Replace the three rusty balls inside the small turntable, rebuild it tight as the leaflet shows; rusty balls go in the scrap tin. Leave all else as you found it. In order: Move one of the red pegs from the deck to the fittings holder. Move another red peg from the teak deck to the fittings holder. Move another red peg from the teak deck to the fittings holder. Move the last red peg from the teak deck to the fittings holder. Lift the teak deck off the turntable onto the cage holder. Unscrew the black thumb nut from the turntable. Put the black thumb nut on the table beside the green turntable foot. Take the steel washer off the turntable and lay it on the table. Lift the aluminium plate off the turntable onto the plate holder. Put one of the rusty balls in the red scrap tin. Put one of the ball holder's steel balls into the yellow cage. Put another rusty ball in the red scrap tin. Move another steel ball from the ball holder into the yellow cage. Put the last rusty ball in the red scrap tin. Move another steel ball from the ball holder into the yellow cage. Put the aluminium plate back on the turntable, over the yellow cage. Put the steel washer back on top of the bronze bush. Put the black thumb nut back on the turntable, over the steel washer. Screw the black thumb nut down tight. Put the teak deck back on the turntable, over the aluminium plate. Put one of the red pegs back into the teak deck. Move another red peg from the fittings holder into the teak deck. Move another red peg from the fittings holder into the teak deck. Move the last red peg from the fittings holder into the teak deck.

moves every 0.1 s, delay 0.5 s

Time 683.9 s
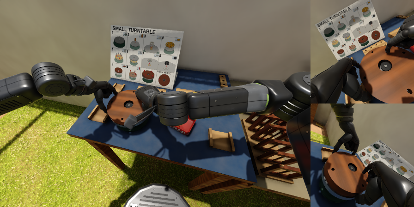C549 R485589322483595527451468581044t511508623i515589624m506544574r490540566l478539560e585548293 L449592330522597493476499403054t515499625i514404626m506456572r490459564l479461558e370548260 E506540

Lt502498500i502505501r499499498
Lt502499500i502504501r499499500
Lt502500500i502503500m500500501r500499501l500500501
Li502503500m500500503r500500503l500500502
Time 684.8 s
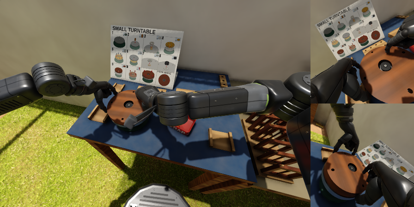C549 R485589322483595527452468581044t510507623i515589624m506544574r490540566l478539560e585548293 L449592329522597493476499403052t514498625i513405625m506456567r490459560l479460554e370548260 E506540

R501498498 L502499497m500500501r500500501
R502497498 L501499498m500500501
R503497498e502496499 L499499499500502500500l500500501
R504498498t503506500 L498499500
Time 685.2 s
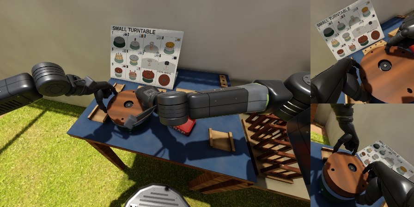C549 R485589322483595527452468581044t510507623i515589624m506544574r490540566l478539560e585548293 L449592329522597493476499403054t514499624i513404625m506456570r490459563l479461557e370548260 E506540

R505499498 L497499501500502500500
R506499497 L496499501500502500500t500502500i501500500m500500502r500500502l500500501
R506498497 L495499501500502501500i501499500
Rt502498500
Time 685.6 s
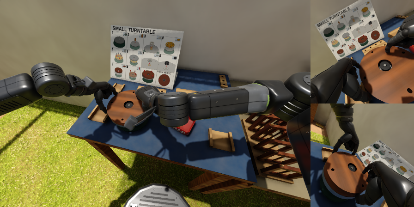C549 R485589321483595527452468581043t510508623i515589624m506544574r490540566l478539560e585548293 L449592329522597493475499403055t514500624i513404625m506456572r490459564l479461558e370548260 E506540

R502499499t502493500 L499499500500501500500r500501501l501500501
Rt501492500
Rt501494500
hold
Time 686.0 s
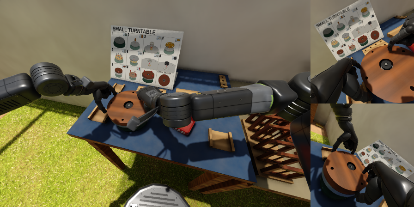C549 R487589321483595527452468581039t513513623i515589624m506544574r490540566l478539560e587547293 L447592330522597493473499404055t515501624i515406626m506456573r490459565l478461559e369548259 E506540

hold
R503488498 L499488500
R505477497 L497477501
R505470497 L497470501
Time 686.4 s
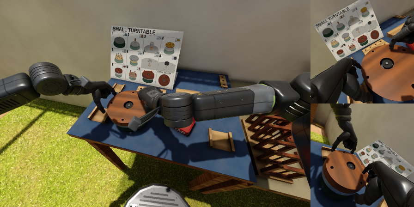C549 R487589321483595527452468581046t515506623i515589624m506544574r490540566l478539560e587547292 L446592330521597492472498404056t515502624i515405625m506456574r490460566l479461560e369548259 E506540

R503473498e502481498 L499473499
R501483499 L501482499
hold
L501497499
hold
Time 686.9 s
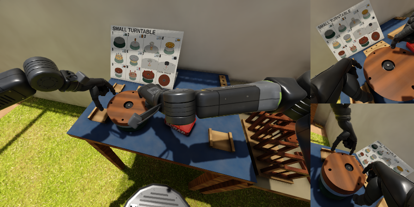C549 R488585321483595527452468581047t515505623i515589624m506544574r490540566l478539560e588545292 L446589330521597492472499404056t515502624i515405625m506456574r490460566l479461560e369548258 E506540

hold
hold
hold
L500499500
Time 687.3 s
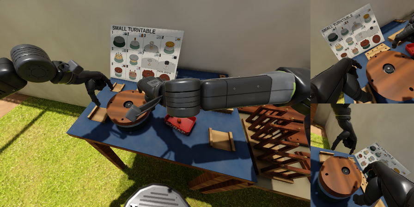C549 R488578320483595527452468581047t515505623i515589624m506544574r490540566l478539560e589540291 L445581330521597492472499404056t515502624i515405625m506456574r490460566l479461560e369546259 E506540

hold
L500499499
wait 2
Rt500499500i500501500 L501499499
Rt500495501i500505501
Rt500490501i500511501
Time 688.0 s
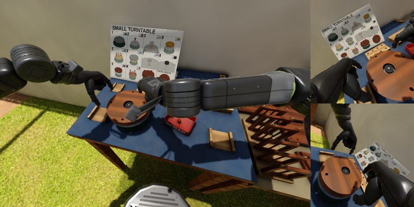C549 R488578320483595527452468581047t515505623i515589624m506544574r490540566l478539560e588540291 L445581330521597492472498404056t515502624i515405625m506456574r490460566l479461560e369546259 E506540

Rt500487500i501514500
Rt500489499i501510499
Rt500493499
hold
Ri500501500
hold
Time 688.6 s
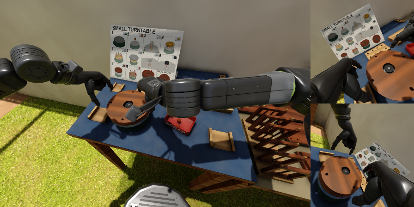C549 R488578320483595527452468581059t515497624i515598625m506544574r490540566l478539560e588540291 L445581330521597492472498404056t515502624i515405625m506456574r490460566l479461560e369546258 E506540

R506500501t500505501i499494501 L498498499500500501500
R516502505499500499500t500511501i500489501 L493497498500501502500
R530505510496500498500t500515501i500485501 L486496497501501503500
R542507515494500497500t500513500i500487500 L481495496502502504500
R551509520493501496500t500512500i500487500e539500476 L476494496503502504500
R559511523493501495500t500513500i500487500e540499472 L470493496503503505500
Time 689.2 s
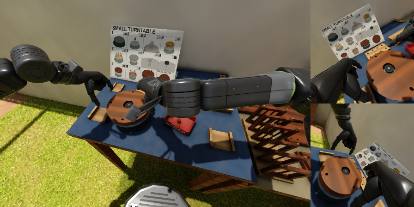C549 R488578320483595527452468581072t515488623i515605624m506544574r490540566l478539560e588540291 L445581330521597492472498404056t515502624i515405625m506456574r490460566l479461560e369546258 E506540

R561512524492501495500t500513500i500488500e536499472 L465492495503503506500
R563513524491501495500t500511500i500490500e532502473 L462492494503503507500
R563513525491501495500t500509500i500495500e527502475 L462492495503503507500
R563512524492501495500t500501500i500496500 L464493495502503507500
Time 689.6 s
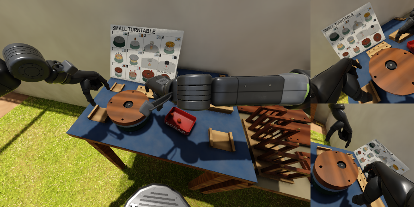C549 R495579323485596525451471582051t515501624i515591625m506544574r490540566l478539560e597541287 L441581330519598492471498404056t515502624i515405625m506456574r490460566l479461560e368546256 E506540

R558512522493500495500t501518496i502479495m500500498r500500498l500501498 L469494496502503506500
R552511519493500496500t500502500i500499500m500499500r500501500l501500500 L474494496502502505500
R539511514495500497500t501515497i501488497m500500499r500500499l501500499 L479495497502502504500
R525513509497501498500t500493501i499510502m500500501r500500501l500500501 L484496497501501503500
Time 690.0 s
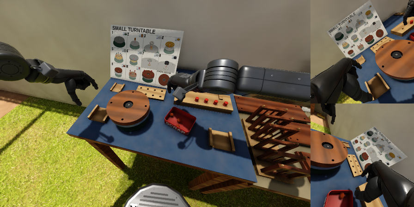C549 R520585333492599513451484586026t515518624i515574625m506544574r490540566l478539560e610541277 L427578328511599496467500406056t515502624i515405625m506456574r490460566l479461560e365547247 E506540

R513512504m500500501 L490497497501501502500
Rt499491502 L495498498
R502501500500500499500
hold
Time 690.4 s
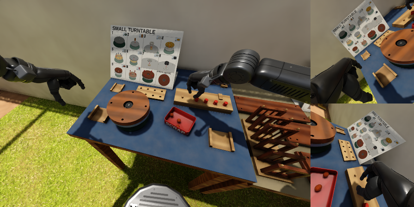C549 R542590342498600503450496587007t516530623i516560623m506544573r490540565l478539559e617543270 L414577327503600499464500407056t515502624i515405625m506456574r490460566l479461560e364548241 E506540

hold
hold
R501507499
R502514499
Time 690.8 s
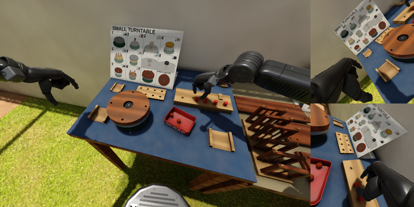C549 R549594344499600500451499587016t516525624i515568625m506544574r490540566l478539560e619545269 L409576326500600500462500407056t515502624i515405625m506456574r490460566l479461560e363548238 E506540

R502519499e501505499
R502515499
R501509499
hold
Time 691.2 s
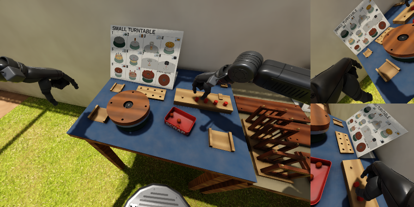C549 R549594344500600500451500587018t515523625i515570625m506543574r490540566l478539560e618545269 L409576326500600500462500407056t515502624i515405625m506456574r490460566l479461560e363548238 E506540

hold
hold
Rt500507500i500496500
hold
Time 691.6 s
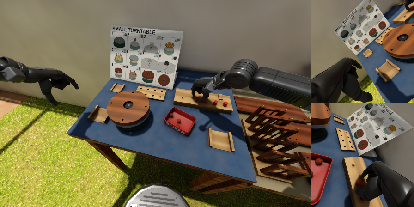C549 R549601345500600500451500587018t515523625i515570625m506543574r490540566l478539560e618547269 L409576326500600500462500407056t515502624i515405625m506456574r490460566l479461560e363548238 E506540

Rt500507500i500496500
Rt500505500i500496500
Rt500505500i500496500
Rt500505500i500495500
Rt500505500i500495500
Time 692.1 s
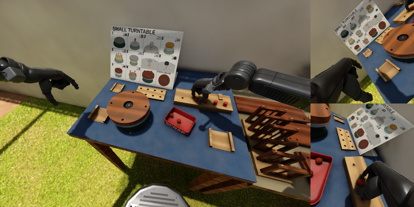C549 R549602345500600500451500587014t515526625i515568625m506543574r490540566l478539560e618547269 L409576326500600500462500407056t515502624i515405625m506456574r490460566l479461560e363548238 E506540

Rt501507498i501494498
Rt502519492i503482493m500500497r500500498l501500498
Rt504531485i506471486r500500497
R501498499t504533483i506468484m500500497l501500497
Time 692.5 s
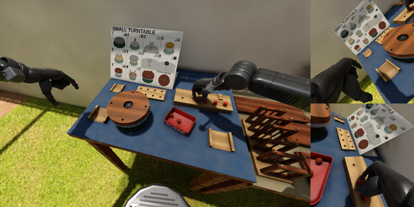C549 R549602345500600500451500587005t515533625i516563625m506543574r490540566l478539560e618547269 L409576326500600500462500407056t515502624i515405625m506456574r490460566l479461560e363548238 E506540

R500495499m500500497r500500497
R500489499t504532484m500500497r500500497l501500497
R500484499m500500497r500500497
R501477499i506467483m500500497r500500497l500500498
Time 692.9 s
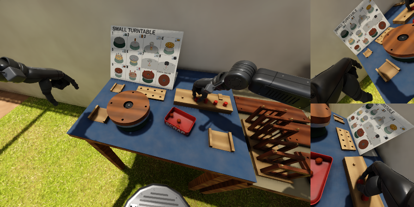C549 R549601345500600500451500587002t515535624i516561625m507544573r490540565l479539559e618547269 L409576326500600500462500407056t515502624i515405625m506456574r490460566l479461560e363548238 E506540

R501471499m500500497r500501497l500500498
R497463497
R489457494m500500497r500501498l500501498
R473461487e490478508
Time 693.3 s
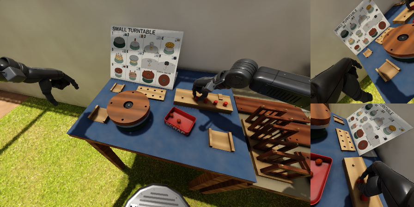C549 R549599345500600500451500587001t515537624i516561625m507544569r490540561l479539555e618546269 L409576326500600500462500407056t515502624i515405625m506456574r490460566l479461560e363548238 E506540

R453474478e483478515
R439488471m500501498r499501499l500501499
R433494469
R431494469
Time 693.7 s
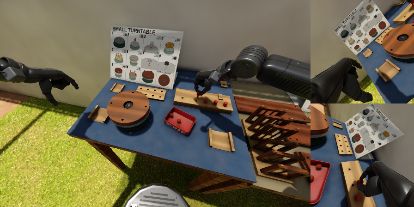C549 R548588344500600500451500587001t515536624i516561625m507544566r490541558l479539553e618543269 L409576326500600500462500407056t515502624i515405625m506456574r490460566l479461560e363548238 E506540

R432493468r500502499l500501499e458484529
R432493468e453482528
R432493467e448481526
R432494468e442483524
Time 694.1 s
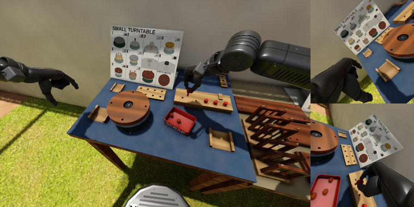C549 R531579336500600500451500587001t515536624i516561625m507545563r490542557l478541552e613535274 L409576326500600500462500407056t515502624i515405625m506456574r490460566l479461560e363548238 E506540

R432493468e438486521
R435494470500500501500e437487516
R440494472e439489511
R451497477e449492506
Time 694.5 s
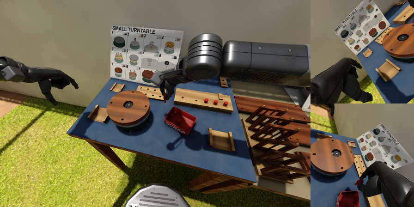C549 R505577324500600500451500587002t515536624i516561625m507545562r490543556l478542551e597529284 L409576326500600500462500407056t515502624i515405625m506456574r490460566l479461560e363548238 E506540

R465501482e461497503
R480504489
R492503494
hold
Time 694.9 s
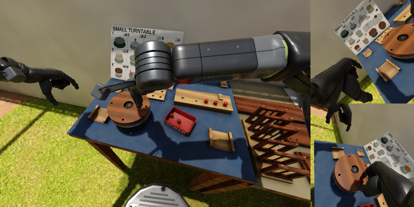C549 R479575312500600500451500587002t515536624i516561625m507545562r490543556l478542551e575524292 L410576326500600500462500407056t515502624i515405625m506456574r490460566l479461560e364548238 E506540

hold
hold
hold
R502502499
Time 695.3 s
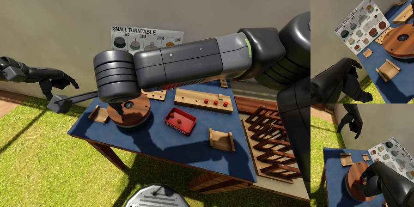C549 R467576306500600500451500587002t515536624i516561625m507545562r490543556l478542551e559522294 L410576327500600500462500407056t515502624i515405625m506456574r490460566l479461560e364548239 E506540

R502505499
R502506499
R501505499
R501504499
R501504499
R501503499
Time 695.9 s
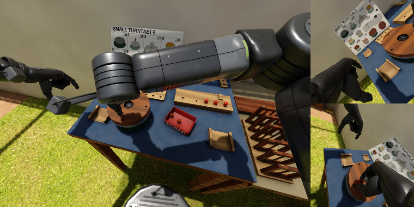C549 R467576306500600500451500587002t515536624i516561625m507545562r490543556l478542551e559522294 L410576327500600500462500407056t515502624i515405625m506456574r490460566l479461560e364548239 E506540

R501503498
R501502498
hold
hold
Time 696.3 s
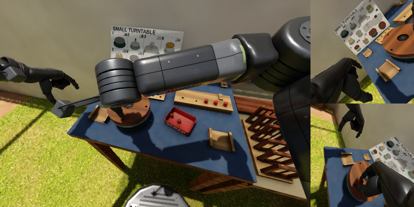C549 R467579306500600500451500587002t515536624i516561625m507545562r490543556l478542551e559524295 L410576326500600500462500407056t515502624i515405625m506456574r490460566l479461560e364548238 E506540

R501499499
hold
R501501499
R501505499
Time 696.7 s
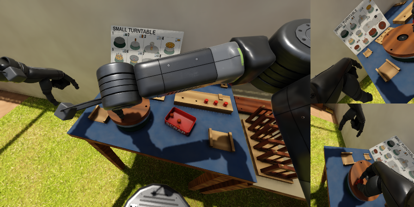C549 R467580306500600500451500587002t515536624i516561625m507545562r490543556l478542551e559524295 L410576326500600500462500407056t515502624i515405625m506456574r490460566l479461560e364548238 E506540

R501508498
R501509499
R501509499t504531485
R501509499
R500508499
R501508499
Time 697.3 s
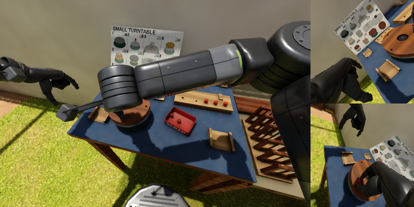C549 R467582306500600500451500587002t515536624i516561625m507545562r490543556l478542551e559525295 L410576327500600500462500407056t515502624i515405625m506456574r490460566l479461560e364548239 E506540

R501508499
hold
R502504499
R502501499
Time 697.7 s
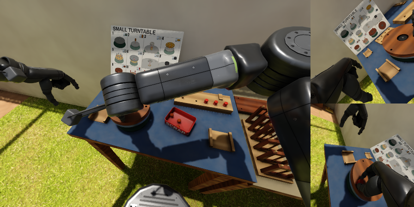C549 R467585306499600500451499587002t515536624i516561625m507545562r490543556l478542551e558527296 L410576327500600500462500407056t515502624i515405625m506456574r490460566l479461560e364548239 E506540

R502500499
hold
R501500499
hold
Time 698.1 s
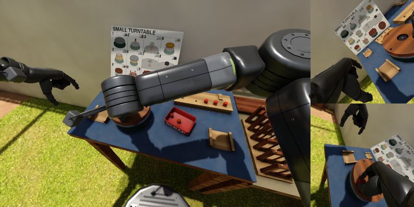C549 R467586306499600501451499587002t515536624i516561625m507545562r490543556l478542551e558528296 L410576327500600500462500407056t515502624i515405625m506456574r490460566l479461560e364548239 E506540

hold
R501498499
R501496499e498496499
Re498493498
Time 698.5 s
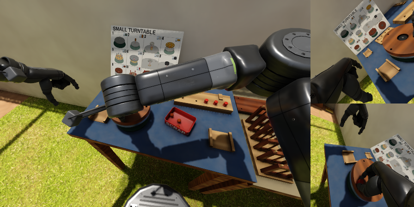C549 R467586306499600500451499587002t515536624i516561625m507545562r490543556l478542551e558528296 L410576327500600500462500407056t515502624i515405625m506456574r490460566l479461560e364548239 E506540

hold
hold
R501497499
hold
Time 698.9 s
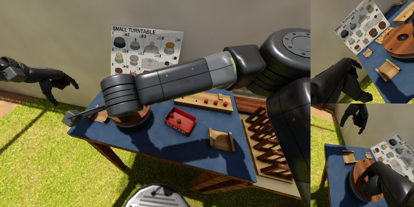C549 R467585306500600500451500587002t515536624i516561625m507545562r490543556l478542551e558528296 L410576327500600500462500407056t515502624i515405625m506456574r490460566l479461560e364548239 E506540

hold
hold
Rt505529487i505470485
Rt502513495i502486495
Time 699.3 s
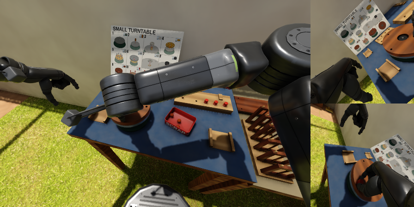C549 R467585306500600500451500587002t515536624i516561625m507545562r490543556l478542551e558526295 L410576326500600500462500407056t515502624i515405625m506456574r490460566l479461560e364548238 E506540

Rt500499500i500501500
hold
Rt500499500i500502500
Rt500499500i500501500
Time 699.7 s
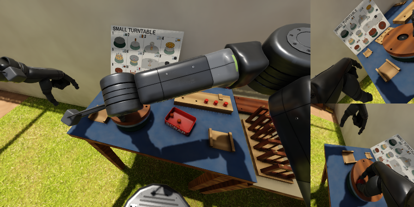C549 R467585306500600500451500587002t515536624i516561625m507545562r490543556l478542551e558526295 L410576326500600500462500407056t515502624i515405625m506456574r490460566l479461560e364548238 E506540

Rt500497500i500503500
Rt500489500i500508500m500499505r500498503l501498504
Rt500490500i499507500m500498507r500499503l500499503
Rt500494500i499503500m500498508r500498506l501498505
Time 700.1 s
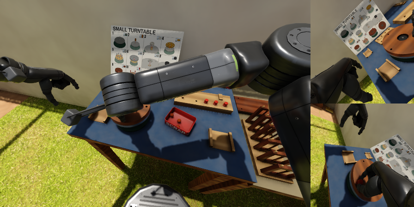C549 R467585306500600500451500587005t515534624i516563625m507545562r490543556l478542551e558526295 L410576326500600500462500407056t515502624i515405625m506456574r490460566l479461560e364548238 E506540

Rt500498500m499500506r500499503l500499503
Rm499501505
Rm500500502r500500502l500500502
R502491499m500500502
R505480500r500500502l501500502
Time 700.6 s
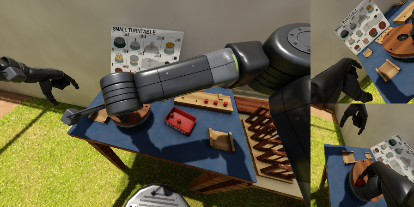C549 R467585306500600500451500587017t515525624i516570625m507544567r490542558l478541553e558526295 L410576327500600500462500407056t515502624i515405625m506456574r490460566l479461560e364548238 E506540

R518479506500499500500r500500502l501500502
R535490512r500500502
R555502519500498500500
R566508523500497500500r500499501
